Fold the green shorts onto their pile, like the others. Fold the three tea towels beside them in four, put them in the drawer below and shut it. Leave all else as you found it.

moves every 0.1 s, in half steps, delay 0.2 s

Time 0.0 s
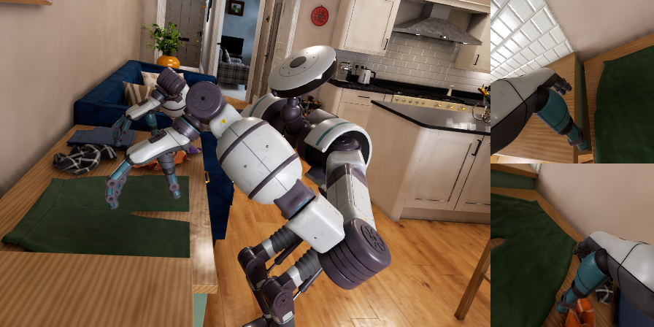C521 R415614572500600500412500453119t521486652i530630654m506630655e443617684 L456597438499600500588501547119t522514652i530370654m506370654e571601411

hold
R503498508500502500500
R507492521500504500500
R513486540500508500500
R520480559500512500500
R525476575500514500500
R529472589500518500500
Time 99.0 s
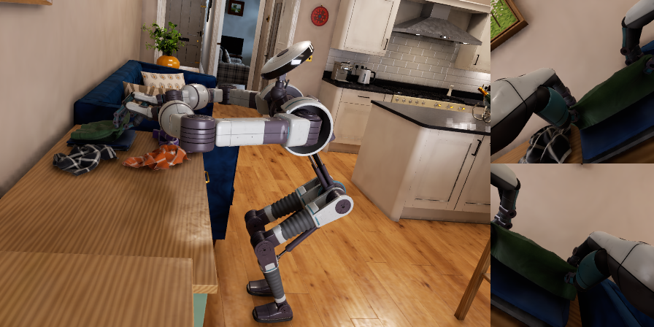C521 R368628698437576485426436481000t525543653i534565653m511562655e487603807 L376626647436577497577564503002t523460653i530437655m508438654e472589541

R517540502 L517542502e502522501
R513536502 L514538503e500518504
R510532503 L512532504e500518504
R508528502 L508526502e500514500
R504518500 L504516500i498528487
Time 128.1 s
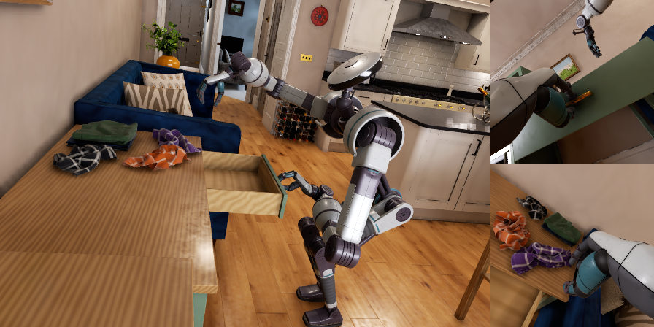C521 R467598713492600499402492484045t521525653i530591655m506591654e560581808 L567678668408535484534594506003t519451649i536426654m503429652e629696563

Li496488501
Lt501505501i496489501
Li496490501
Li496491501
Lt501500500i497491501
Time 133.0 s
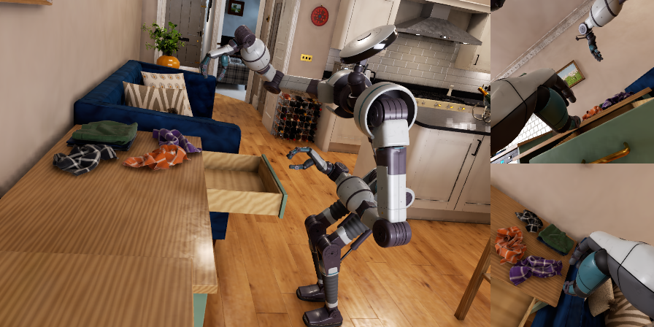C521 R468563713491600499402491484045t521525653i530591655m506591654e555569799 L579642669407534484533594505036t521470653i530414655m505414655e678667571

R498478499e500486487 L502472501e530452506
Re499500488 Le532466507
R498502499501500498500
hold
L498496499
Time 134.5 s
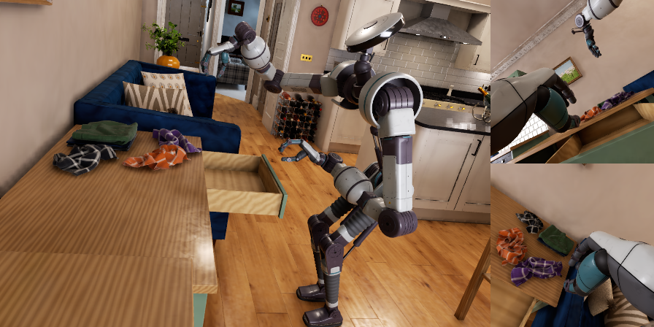C521 R468565710492600499402492484032t522532653i530584654m506586654e555570796 L559636664410543487542590506028t522466652i530419654m505417654e676661574

R502540483t500501500i500499500m500500501 L405496466504506484500t500501501m500499500e436504486
R502540483501500498500t500498500i500501500m500499500 L404494463502506483500e433502486
R501542480 L408490460502506479500e430500483
R499542479501500498500m500499500 L410484452501506476500e420494476
R498548477499500497500 L412478444502506474500e412486465
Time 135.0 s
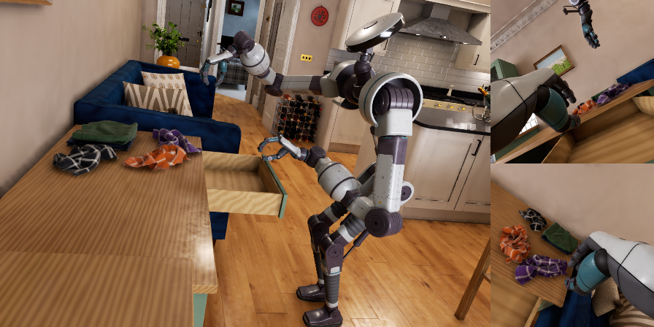C521 R469574706493600499402493484030t522533653i530583654m506585654e556575795 L537635656416554491554584506033t521469653i530416654m505416654e660662571

R497548474499500497500 L414474439502506474500e406480455
R497546474 L415472437502506474500e403472449
R497548474501500498500 L415474437502506474500e401464448
R496544476 L413476441502506474500e402458451
R495542475501500498500 L414478443503506472500e401454457
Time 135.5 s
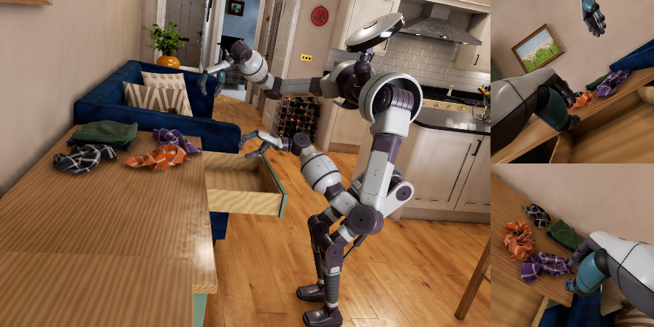C521 R468587700495600499401495484032t522532653i530584654m506584654e555581792 L514630642430572497572570504033t521469654i530416654m505416654e635656560

R496540473499500497500 L412482447502504470500e399452465
R497540474499500497500 L413484450501504467500e397448473
R496538476501500498500 L412484451499504466500e400444481
R496538473 L414484452499504466500e404442485
R494536472501500498500 L414486452501504467500e406442491
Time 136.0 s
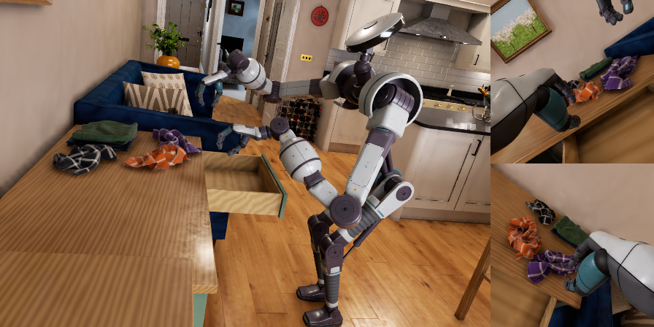C521 R467598693497600499401497484032t522532653i530584654m506584654e553586788 L492626627452588500588548501033t521469654i530416654m505415654e609643551

R496536473 L414488452501504467500e409442499
R495534470 L412490453499504466500e411440507
R494530472500500500500 L413488454501504467500e413438512
R495530475499500497500 L423492461501502471500e423442515
R496524478 L434494467499502475500
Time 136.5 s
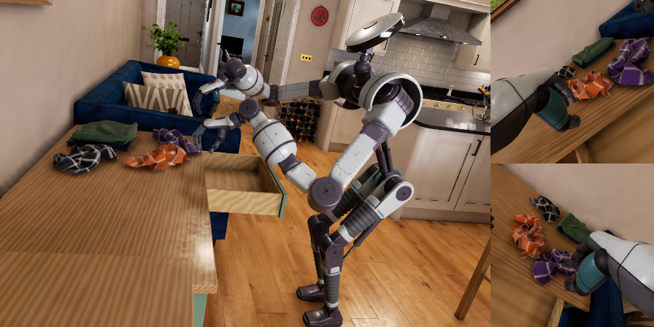C521 R466607686498600500401498484032t522532653i530584654m506584654e551590783 L470624615482598500598518497033t521469654i530416654m505415654e585627551

R497516483 L448494474498502481500
R499512488 L466496483499500488500
L484498492500500496500
R501500498
hold
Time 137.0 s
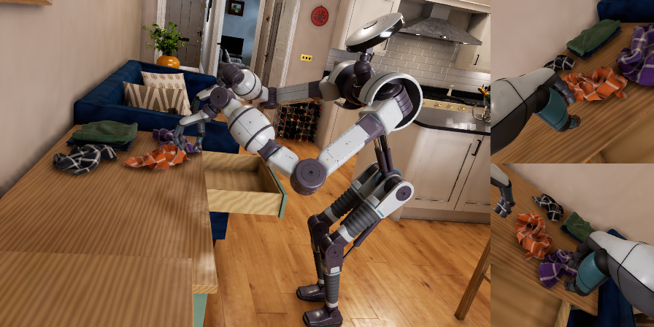C521 R465612681500600500401499484032t522532653i530584654m506584654e549593779 L457622608501600500600499496033t521469654i530416654m505415654e573617555

L500500500
hold
hold
R499500502
hold
R499502502
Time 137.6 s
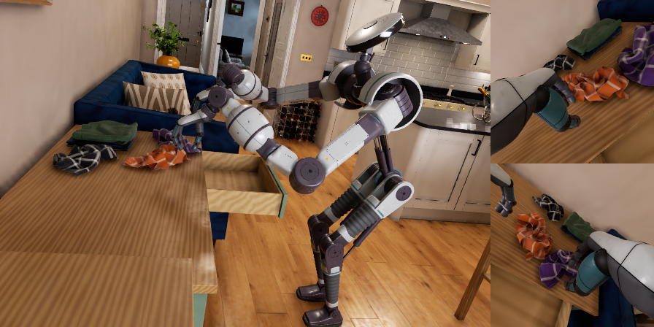C521 R465612681499600500401499484032t522532653i530584654m506584654e549593780 L457622608500600500600500496033t521469654i530416654m505415654e573617555

hold
hold
hold
L494506499500498500500
L487510503500496500500
L479518505500492500500
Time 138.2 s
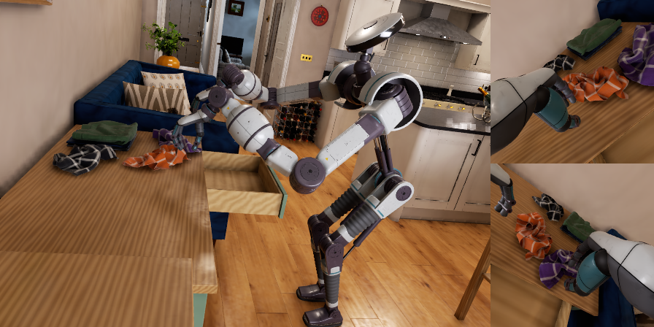C521 R465612682499600500401499484032t522532653i530584654m506584654e550593780 L457622608500600500600500496033t521469654i530416654m505415654e573618555

R500500500 L474524507500490500500
L470530507500488500500
L466534505499486502500
L466536505499486502500
L467538503499486502500
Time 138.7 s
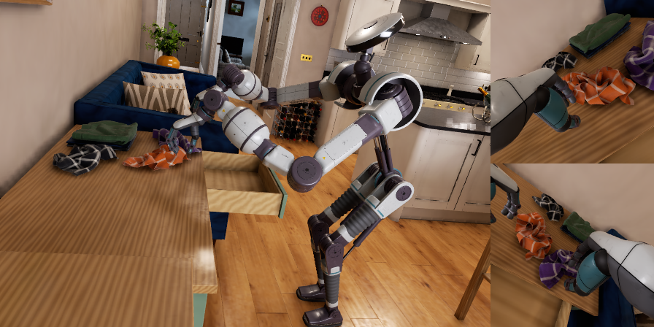C521 R465612682499600500401499484032t522532653i530584654m506584654e549593780 L450628609501600501600499504033t521469654i530416654m505415654e570618561

L468538502499486502500
L470542503499486502500
L473544500499488502500
L475544501499490502500
L474536498499494502500
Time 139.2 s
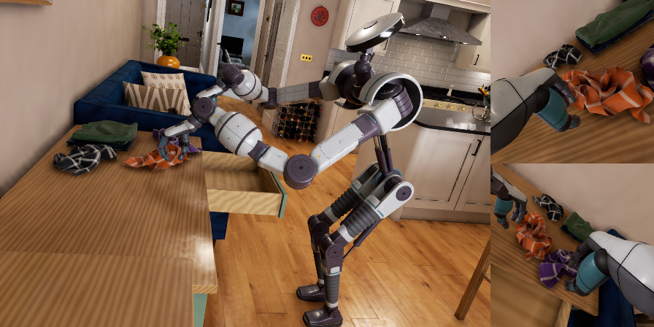C521 R465612682499600500401499484032t522532653i530584654m506584654e550593780 L441640610500600501598500518033t521469654i530416654m505415654e568619568

L475528496499496502500
L478516495
L483510498
L490504497
hold
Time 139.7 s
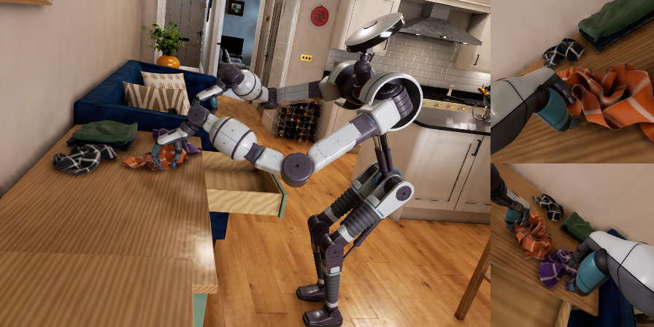C521 R465612682499600500401499484032t522532653i530584654m506584654e550593780 L435646609499600500598500521033t521469654i530416654m505415654e566619572

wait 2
L500500500
hold
L500502500
L500508500
L502512501
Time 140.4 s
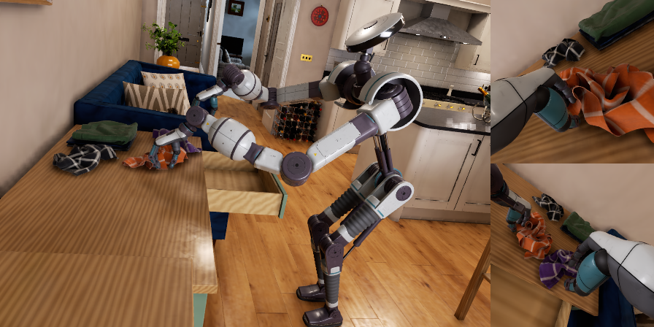C521 R465612682499600500401499484032t522532653i530584654m506584654e550593780 L435646609499600500598501521033t521469654i530416654m505415654e566619572

L501514503498498499500
hold
hold
L500512500t501500500i500501500m501500500
L500510500
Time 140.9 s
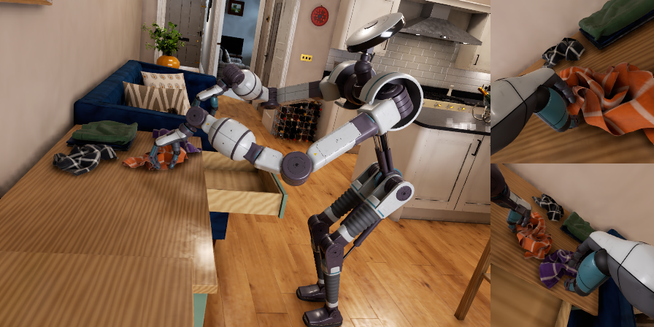C521 R465612682499600500401499484032t522532653i530584654m506584654e550593780 L435647609499600499598501522032t521468653i530415654m505416654e565619573

L500508500
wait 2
Lt502500500i500500501
hold
Lm499500501
L502508501t500499500m499500500
Lt499500500
hold
Lt499499500i500503500m500501500
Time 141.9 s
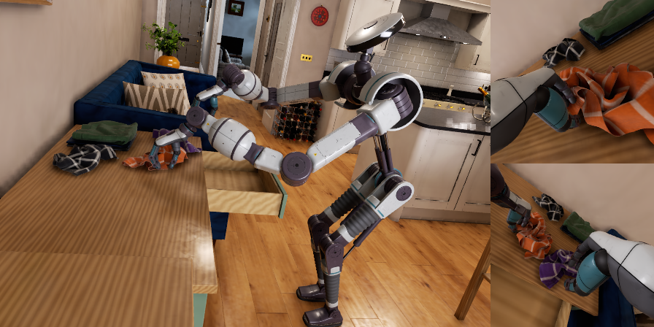C521 R465612682499600500401499484032t522532653i530584654m506584654e550593780 L435647609498600499598502522032t522468653i530416655m505416654e566619572

L502508501t500495500i500507499m500505500
L504508500500500500500t500495500
Lt500495500i500507499m500505500
L504508500499500502500t500495500i500505500m500505500
L504508500i500504500m500505500
Lt500495500i500504500m500505500
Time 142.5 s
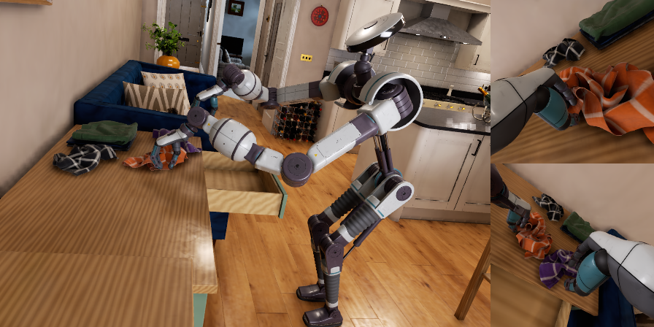C521 R465612682499600500401499484032t522532653i530584654m506584654e550593780 L435647609498600499598502522020t522463653i530424654m505422654e566620572

L503508499t500495500i500505500m500505500
L503508499t500495500m500505500
L503508499t500494500i500505500m500505500
L503508499t500493500i500505500m500505500
L503506499t499493499i500505500m500505500
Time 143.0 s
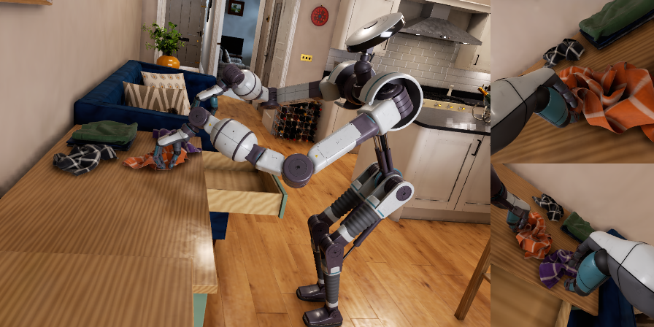C521 R465612682499600500401499484032t522532653i530584654m506584654e550593780 L437647610498600499598503522008t522458654i530430655m505430655e567621572

Lt499492499i500506500m500505500
L501508498t499492499i500506499m500506500
Lm500506500
L500506500t500493499i500504499
Lt500493498i500504499m501502499
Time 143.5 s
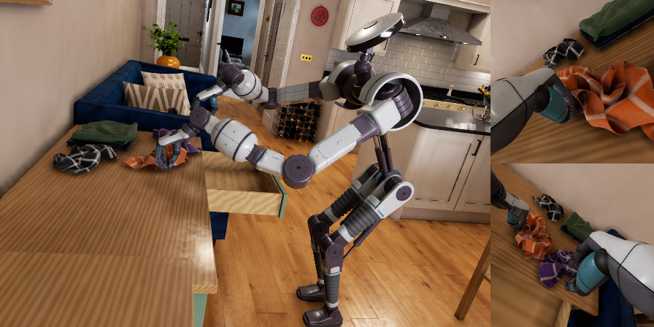C521 R465612682499600500401499484032t522532653i530584654m506584654e550593780 L437647610497600499597503522000t522452654i530437655m505438655e568621571

Lt502479492i499514494m501506496
Lt504465485i498523490m501510494
Lt505461481i498526487m501511493
Lm501510494
hold
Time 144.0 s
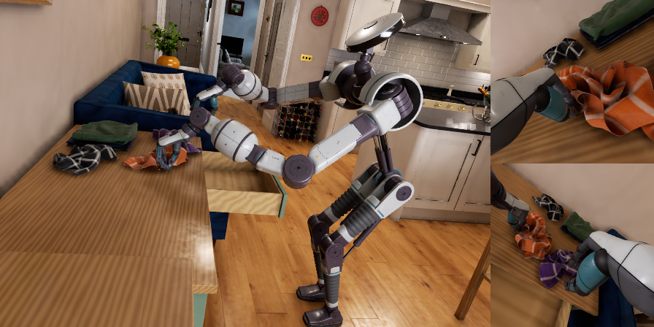C521 R465612682499600500401499484032t522532653i530584654m506584654e549593780 L437647610498600499597503522000t520447653i531438655m505442653e568621571

Lm502509495
hold
L501500498
L504494496501502498500
L508484493501506498500
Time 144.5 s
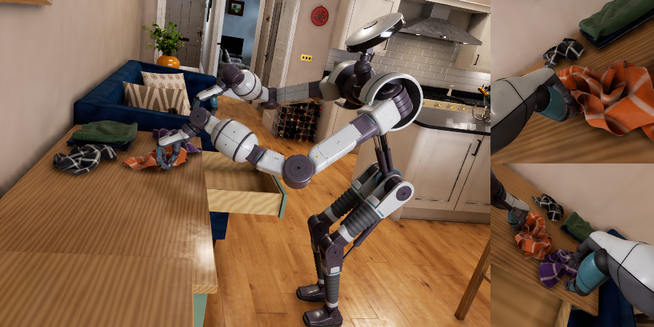C521 R465612682499600500401499484032t522532653i530584654m506584654e549593780 L437647609497600499597503522000t520447653i530438655m505442653e568621571

L513470487501508498500
L518460482502510496500
L522454473502516496500
L522450469501522498500
L523450462500524500500t502502501i500498500m500494502
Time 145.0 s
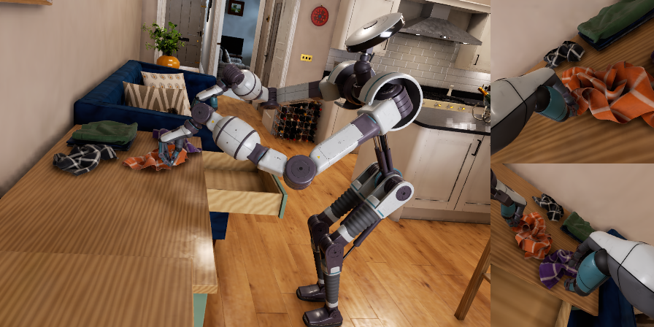C521 R465612682499600500401499484032t522532653i530584654m506584654e550593780 L441639606499600500599501514000t520447653i530438655m505442653e569619565

L522450460501524498500
L522452455501524498500t501501500
L521454454503522499500
L520462456503520499500t501496498i499503498m500500499
L515468461501518498500i499504498m501501499
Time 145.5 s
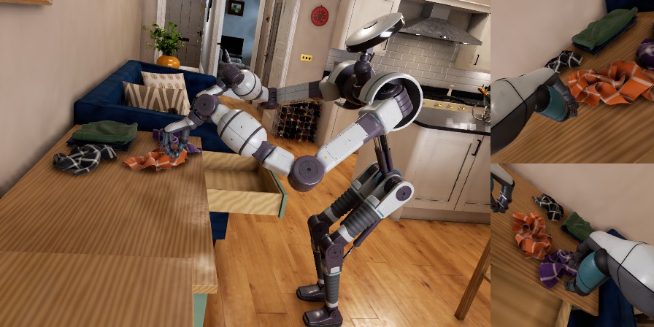C521 R465612682499600500401499484032t522532653i530584654m506584654e550593780 L447626595499600500600501492000t520449653i531435655m505436655e572615553

L509476469500514500500i500503499
L507484477500510500500
L504492488t501497499m500501500
hold
Li500502499
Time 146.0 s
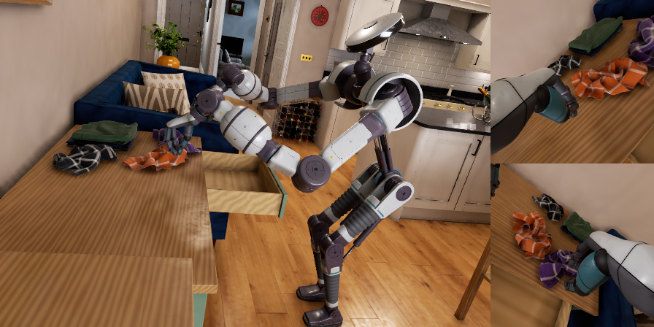C521 R465612682499600500401499484032t522532653i530584654m506584654e550593780 L450621588499600500598501481000t520448653i531435655m506436654e574612548

Lt501497499
hold
L498502504500498500500t501499500i500501500m500499500
L496504509500496500500t501508501i500492501m500491501
L493508519500492500500t501518501i501487500m500487500e494500508
L488512528500486500500t501521500i499480501m500482500
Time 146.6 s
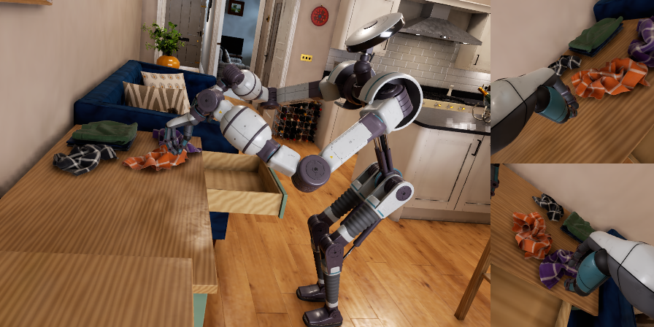C521 R465612682499600500401499484032t522532653i530584654m506584654e549593780 L449621589500600500599500483000t521452653i531431655m506432655e574612548

L485516535499482502500i499485500m500485500
L482522540499480502500
L480526539499478502500t500502500i499498499
L479530537499478502500
L481532533499478502500
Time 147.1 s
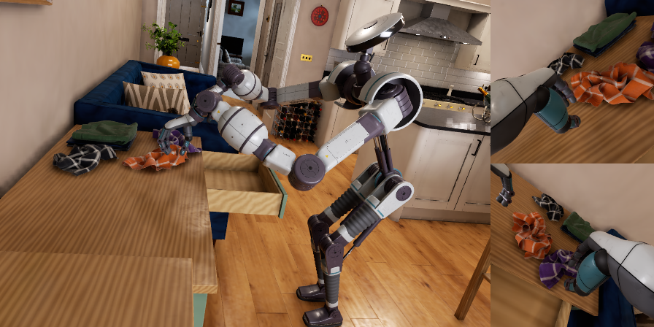C521 R465612682499600500401499484032t522532653i530584654m506584654e549593780 L445626598499600500600501501035t521470653i530414655m506414655e571615555

L480534530499480502500
L481536529499480502500
L482542527500480500500
L480546526500482500500
L478546521499482502500
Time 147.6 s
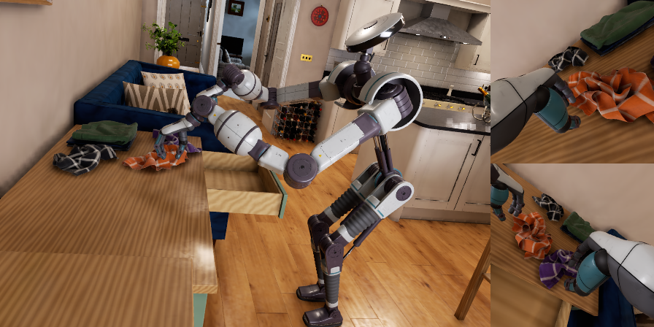C521 R465612682499600500401499484032t522532653i530584654m506584654e549593780 L440635605498600500598502518035t521470653i529414655m506414655e568618566

L478542513499484502500
L478534504500488500500
L479524498498492499500
L481516497
L487508498
